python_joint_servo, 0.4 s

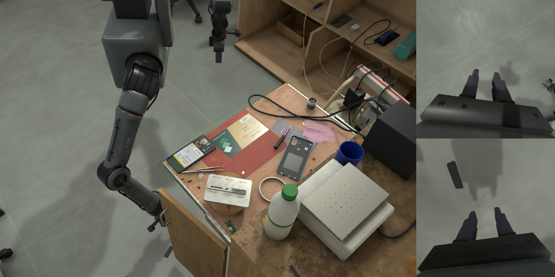R joints -29 39 -27 70 -17 -23 -11, 67 -415 64, 0 0 -100, -89 45 0, 40. L joints 110 60 -122 143 -74 -5 -11, 295 264 537, 0 0 -100, 0 -100 0, 32. Torso joints 12. Camera 308 -1095 1696, -3 60 -80, 100 4 -1
right.servo_j([-0.504, 0.688, -0.477, 1.219, -0.304, -0.410, -0.198])
right.gripper.move(0.040)
left.servo_j([1.924, 1.052, -2.124, 2.488, -1.286, -0.084, -0.193])
left.gripper.move(0.032)
torso.move(0.012)

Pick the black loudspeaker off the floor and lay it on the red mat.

right.servo_j([-0.358, 0.669, -0.497, 0.930, -0.366, -0.240, -0.277])
right.gripper.move(0.033)
left.servo_j([1.924, 1.055, -2.126, 2.489, -1.286, -0.085, -0.195])
